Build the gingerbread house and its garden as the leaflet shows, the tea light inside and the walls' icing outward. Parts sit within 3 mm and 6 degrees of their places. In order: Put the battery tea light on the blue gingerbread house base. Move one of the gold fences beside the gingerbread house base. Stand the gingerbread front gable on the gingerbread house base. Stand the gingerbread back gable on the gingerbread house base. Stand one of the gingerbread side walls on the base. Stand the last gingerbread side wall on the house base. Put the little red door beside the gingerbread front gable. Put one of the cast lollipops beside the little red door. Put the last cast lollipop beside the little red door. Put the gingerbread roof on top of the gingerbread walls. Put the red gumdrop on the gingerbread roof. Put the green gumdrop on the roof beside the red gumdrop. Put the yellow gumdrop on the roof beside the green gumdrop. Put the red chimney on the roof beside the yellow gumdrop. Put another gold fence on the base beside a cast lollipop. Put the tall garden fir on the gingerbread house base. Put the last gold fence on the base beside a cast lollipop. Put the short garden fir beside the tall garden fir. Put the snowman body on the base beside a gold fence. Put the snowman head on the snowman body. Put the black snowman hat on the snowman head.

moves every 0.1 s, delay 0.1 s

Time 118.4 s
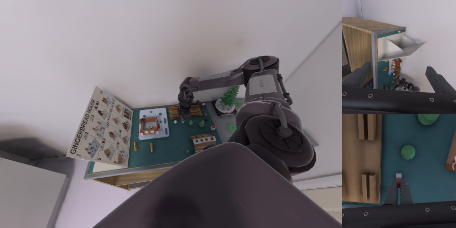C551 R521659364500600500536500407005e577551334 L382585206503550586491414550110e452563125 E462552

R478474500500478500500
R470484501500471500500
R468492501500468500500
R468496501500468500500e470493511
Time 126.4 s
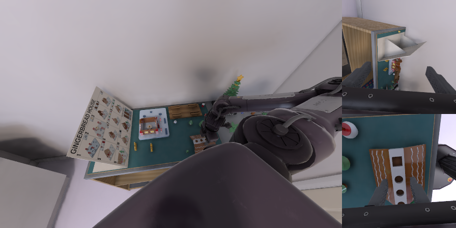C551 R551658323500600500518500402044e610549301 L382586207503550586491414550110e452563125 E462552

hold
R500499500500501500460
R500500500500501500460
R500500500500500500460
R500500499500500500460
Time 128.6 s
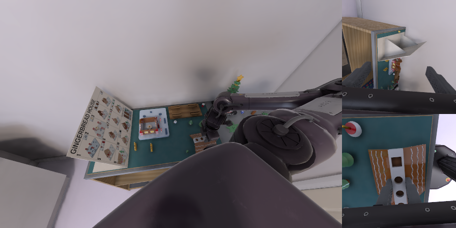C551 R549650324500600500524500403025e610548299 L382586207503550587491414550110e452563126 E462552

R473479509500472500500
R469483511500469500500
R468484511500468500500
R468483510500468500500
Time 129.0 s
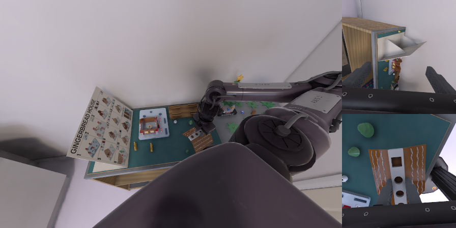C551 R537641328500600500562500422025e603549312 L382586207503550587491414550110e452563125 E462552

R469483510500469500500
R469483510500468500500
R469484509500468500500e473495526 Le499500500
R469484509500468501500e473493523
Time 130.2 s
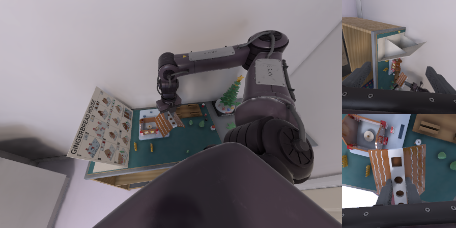C551 R495623342500600500583500556025e563532338 L382586206503550587490414550110e452564125 E462552

R470503510500468500500e465492506
R470504510500468501500
R470504510500468501500
R470505510500468500500
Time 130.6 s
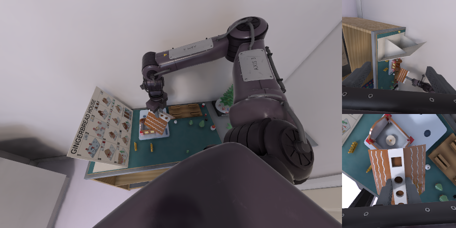C551 R481625347500600500545500589025e548529340 L382586206503550586490414550110e453564125 E462552

R471507510501469500500
R472512509501471501500
R476517508500474501500
R485522505500482500500
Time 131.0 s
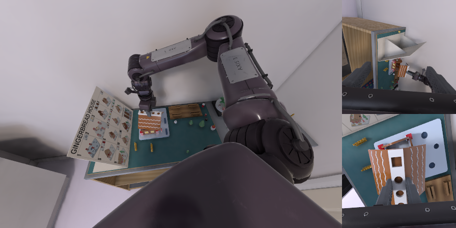C551 R469628351500600500506500600025e537530340 L382586206503550586490414550110e453564125 E462552

R492524503500490500500
R498520501500496501500
R502513500
R502506500
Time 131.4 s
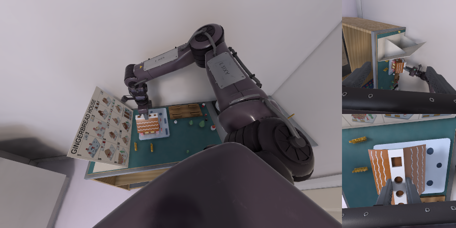C551 R464639352500600500487500599025e529535340 L382586206503550586490414550110e453564125 E462552

hold
hold
hold
R502499499
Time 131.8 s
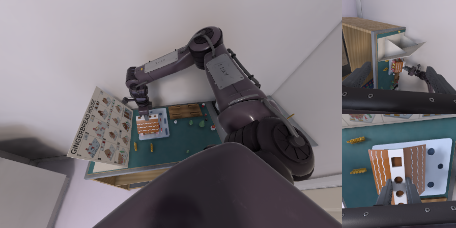C551 R464641352500600500487500599025e529536341 L382586206503550587490414550110e453564125 E462552

R502501499
R502503500
R502504500500499500500
R502504499
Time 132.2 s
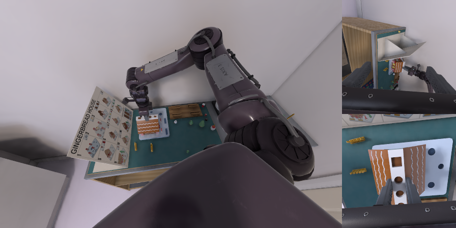C551 R464641352500600500487500599025e529536341 L382586206503550587490414550110e453564125 E462552

R501504499
R501503500
R501503500
R502503500
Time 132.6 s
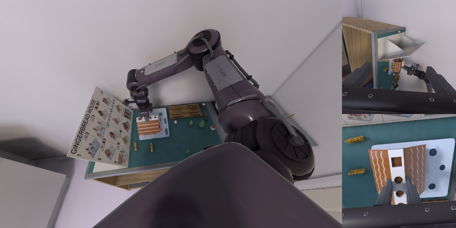C551 R464644352500600500486500599025e528537341 L382586206503550587490414550110e453564125 E462552

R502503500
R502502500
hold
hold
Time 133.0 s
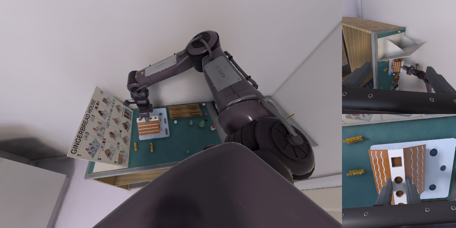C551 R464645353500600500486500599025e528538341 L382586206503550587490414550110e453564125 E462552

R501500499500500500510
R501500499500500500508
hold
hold
R503497500
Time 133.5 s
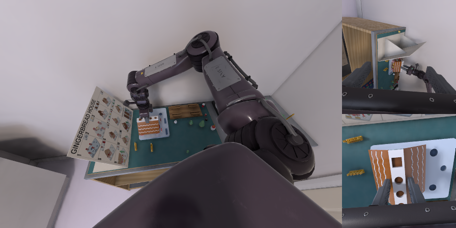C551 R464645352500600500486500599035e527538341 L382586206503550587490414550110e453564125 E462552

R506491501
R514486504500501501500
R527485507500502501500
R540491510500503500500
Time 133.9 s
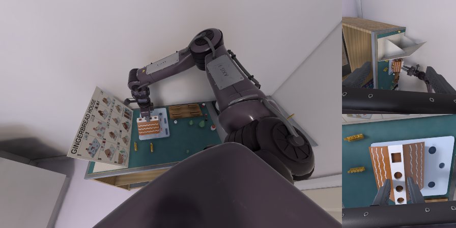C551 R468641354500600500487500599033e535535342 L382586206504550587490414550110e453564125 E462552

R549498513500504500500e543503502
R553505515500504500500e547509500
R553510515500504500500e547514497
R552513514500503500500e544517494
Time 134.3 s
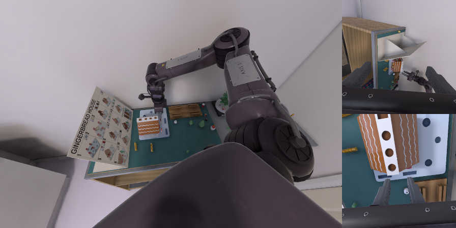C551 R489641360499600500493500600033e555538341 L382586206503550587491414550110e452564125 E462552

R551515514500503500500 Le499498500
R550515513500504500500e536513490
R551515513500504499500e536515488
R553515513500504499500e531512487
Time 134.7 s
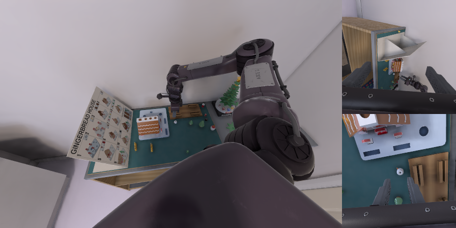C551 R512648366499600500498500600033e573545337 L382586206503550587491414550110e452564125 E462552

R551514514500504500500e530510487
R551515514500504500500e525510486
R551515514501503500500
R550515514501503500500
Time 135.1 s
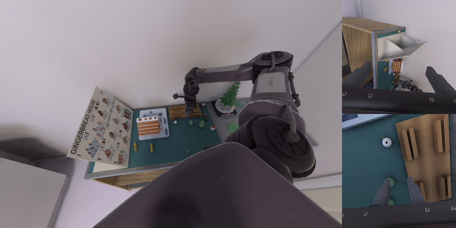C551 R534655372500600500504500600033e584549330 L382586206503550587491414550110e452564125 E462552

R551515513500504500500
R550514513500504500500
R548514513500503500500
R541512511500503500500
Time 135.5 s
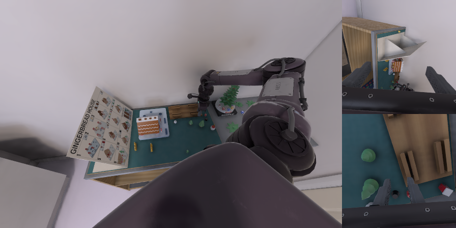C551 R554661378500600500509500600033e589550327 L382586206503550586491414550110e452564125 E462552

R529508507
R516503503501501500500
R506500500
hold
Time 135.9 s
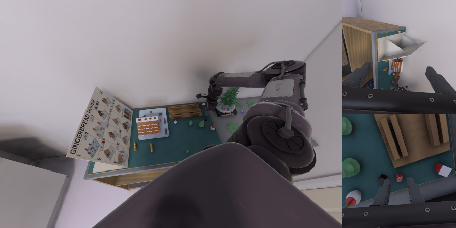C551 R567665382499600500512500599033e590551325 L382586206503550586491414550110e452564125 E462552

hold
hold
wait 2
R499500499
hold
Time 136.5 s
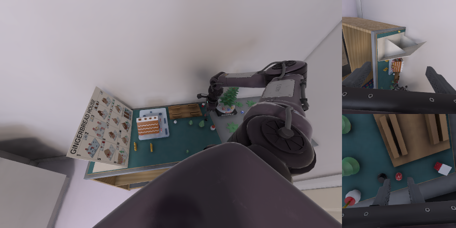C551 R567665382499600500512500599033e590551325 L382586206503550586491414550110e452564125 E462552

R500499499
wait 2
R500502499
R500506499
R500511499
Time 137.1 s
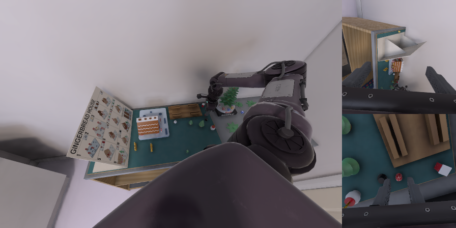C551 R567666382499600500512500599033e590552326 L382586206503550586491414550110e452564125 E462552

R500513499
R499509500
R500505499
hold
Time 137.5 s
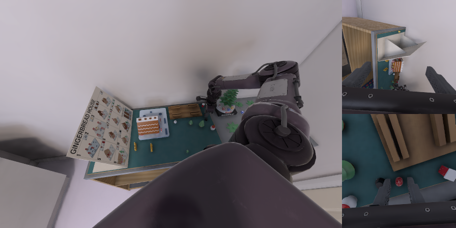C551 R567671382499600500512500599033e587553328 L382586206503550586491414550110e452564125 E462552

hold
R500499499500500499467
hold
hold
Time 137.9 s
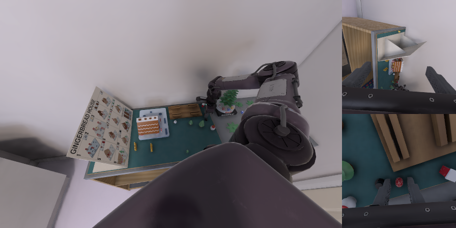C551 R567671382500600500512500599033e587553328 L382586206503550586491414550110e452564125 E462552

hold
hold
hold
hold
hold
